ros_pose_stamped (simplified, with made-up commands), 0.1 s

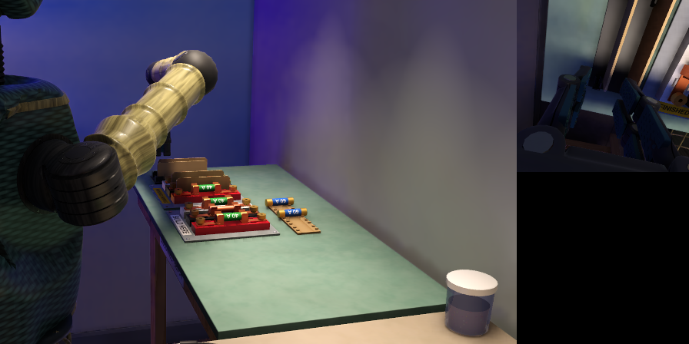R 864 269 97, 1 -1 -100, -65 -76 0, 40. Base. Camera -834 -1153 621, 82 51 -26, 54 -84 3
pose: {position: {x: 0.8636, y: 0.2685, z: 0.0974}, orientation: {x: 0.937, y: -0.349, z: 0.005, w: 0.003}}
gripper: {position: 0.0399}
base: {forward: 0.0000, left: 0.0000, turn_left: 0.000}

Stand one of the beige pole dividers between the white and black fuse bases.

pose: {position: {x: 0.8683, y: 0.2639, z: 0.0961}, orientation: {x: 0.937, y: -0.349, z: 0.006, w: 0.003}}
gripper: {position: 0.0189}
base: {forward: 0.0001, left: 0.0000, turn_left: 0.000}
